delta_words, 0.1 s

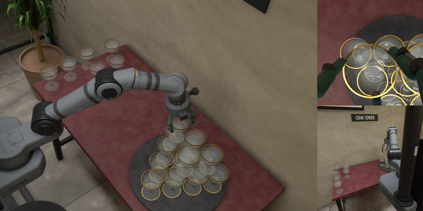R 181 1172 953, 17 96 20, 97 -13 -20, 88. Base. Camera 1416, 6 75 66, 100 -8 0

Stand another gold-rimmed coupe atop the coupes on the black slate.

R down 4 tipaway 0 close 11 B500500500
